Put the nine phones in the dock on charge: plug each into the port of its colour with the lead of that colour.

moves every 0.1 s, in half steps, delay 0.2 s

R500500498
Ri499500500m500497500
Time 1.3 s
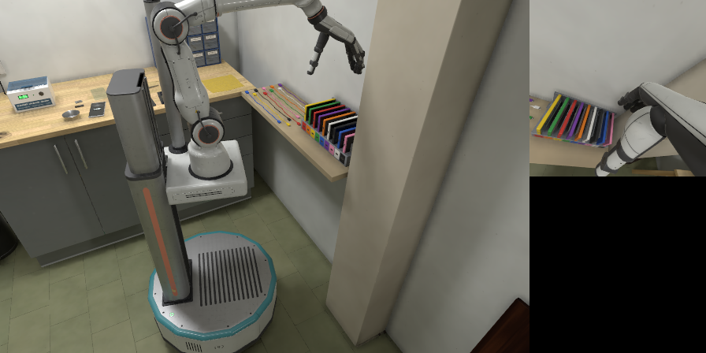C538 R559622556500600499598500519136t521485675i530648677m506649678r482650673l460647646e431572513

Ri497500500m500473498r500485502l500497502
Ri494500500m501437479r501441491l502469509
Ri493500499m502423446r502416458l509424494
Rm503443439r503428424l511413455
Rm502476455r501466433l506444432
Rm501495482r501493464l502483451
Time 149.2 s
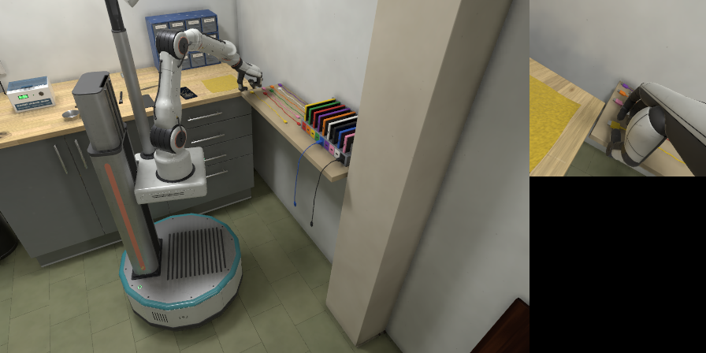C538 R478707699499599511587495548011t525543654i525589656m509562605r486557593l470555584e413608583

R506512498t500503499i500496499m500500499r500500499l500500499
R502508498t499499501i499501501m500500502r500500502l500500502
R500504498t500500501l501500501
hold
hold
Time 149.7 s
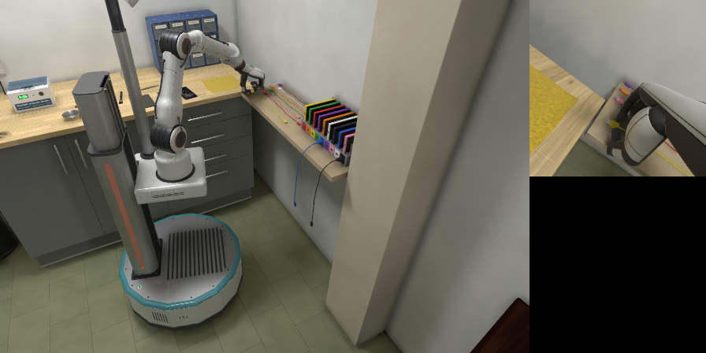C538 R480710698501600506585496553007t525546654i525587656m509561604r486557592l469556583e414610585

Rt500503500i500497500
Rt500505500i501495500
hold
Rt500503500i501495500
Rt500502500i500495500
Rt500502500i500495500
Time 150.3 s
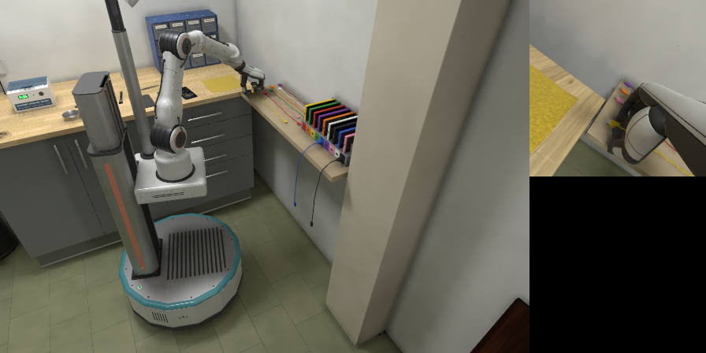C538 R480711698502600506585495553002t525549655i526585657m509561605r486557593l470556584e414610586

Rt500500499i500498499
Rt500502498i500498498m500501498r500500498l500500498
Rm500500496r500500496l500500497
R498494498t500505498i501495498m500500496r500500496l501500496
R498490498m500500495r500500496l501501496
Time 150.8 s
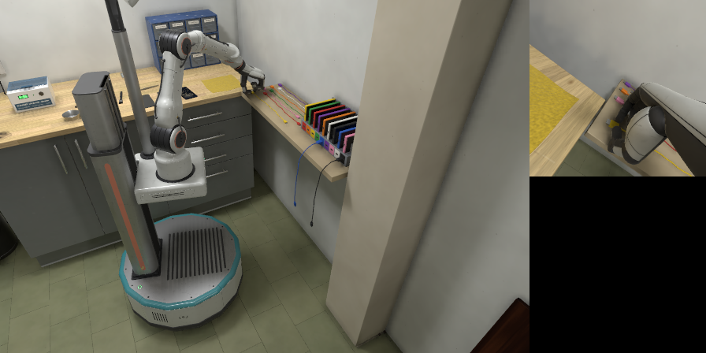C538 R480711698502600506585495552000t525550654i526582657m509561604r486557593l470556584e414610586

R500482498t501506498i501494498m500500496r500501496l501501497
R500478498i501494497m500500496r500501496l500501497
R500482498t501507497i501493497m500500496r500501497l500501497
R500490498t501508497i501492496m500501496r500501497l500501497
R500496498
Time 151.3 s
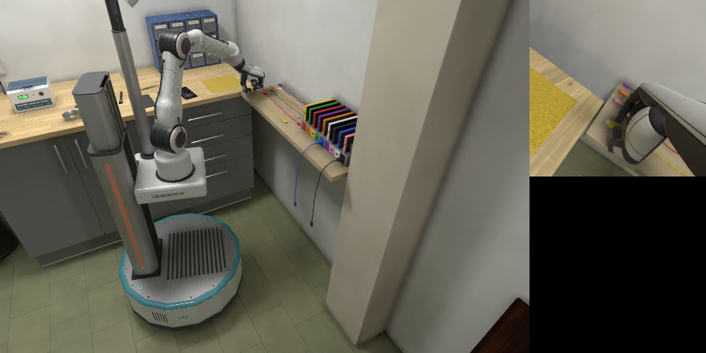C538 R480708698502600506585495552000t524550655i526581657m509562598r486558587l470557578e414609585

Rt501509496i502491495m500501497r499501497l500501497
Rt501510495m500501497r499501497
hold
Rt501511495i501490495m500501497r500502498l500501498
R498494498
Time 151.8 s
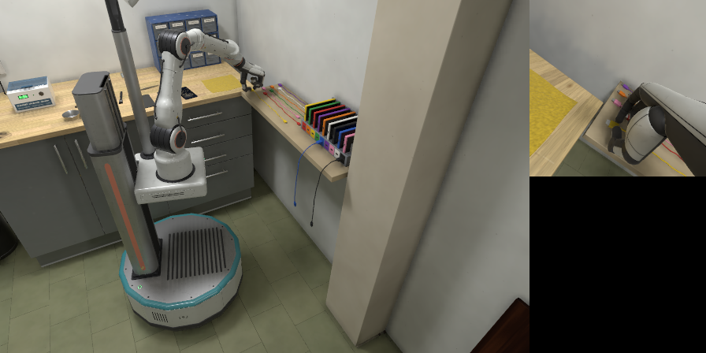C538 R480707698502600506585495552001t524550655i526581657m509563592r486559582l469558574e414609584

R500490498
R500482496
R500474494500502500500
R501460490500504500500
R503446486502506500500
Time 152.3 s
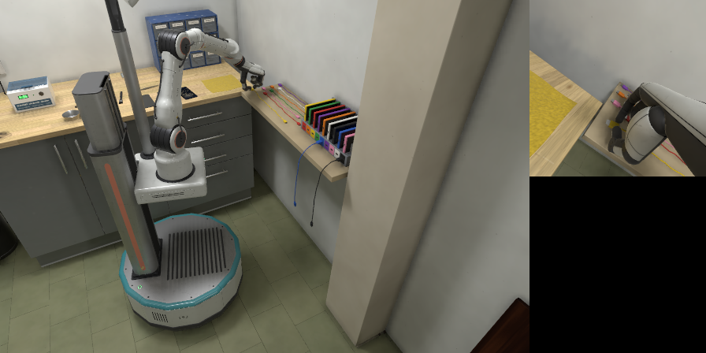C538 R480705698502600506585495552001t524550655i526581657m509564589r486561580l469559572e414609584

R504428480502510500500
R504414476502514500500
R506400471502516500500
R507388467502518500500
R507374461502520502500
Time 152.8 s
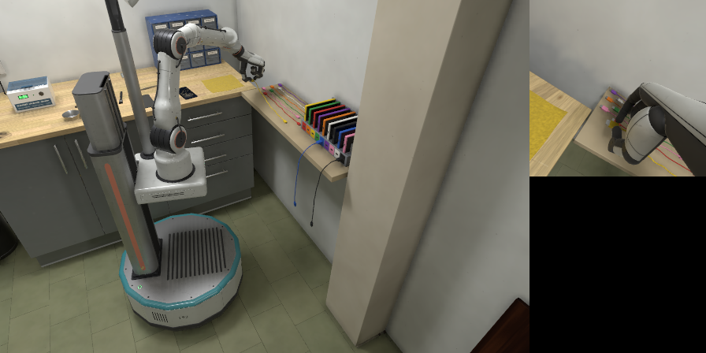C538 R482689694502600508589494545001t524550655i526581657m509564589r486561580l469559572e411607578

R509362457502524502500
R510356453502526502500
R510358449502528500500
R511366441502530500500
R512374431502532500500
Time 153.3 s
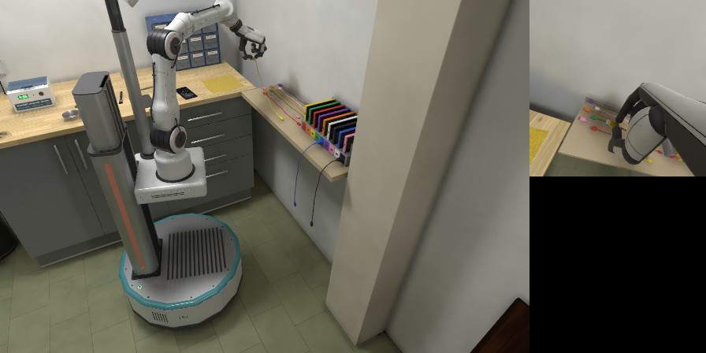C538 R484655684503599511596494526001t524550655i526581657m509564589r486561580l469559572e408605571

R516392422502536502500
R517406412500538502500
R518426404500540500500
R520438396500542500500
R523452384498544500500
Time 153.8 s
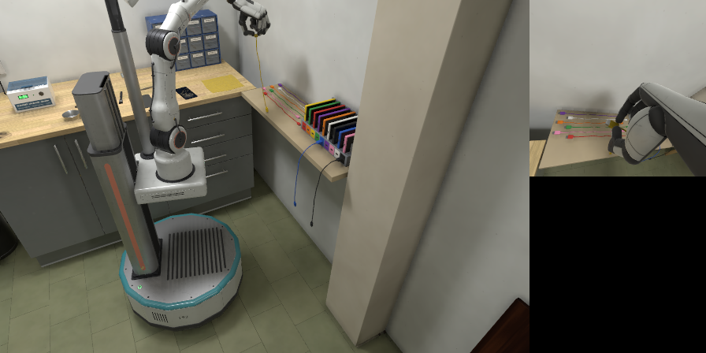C538 R489624665507599514600494494001t524550655i526581657m509564589r486561580l469559572e407604569

R524468376498546500500
R528490373498548500500
R530510371496546502500
R534530375496544502500
R536544377496542500500
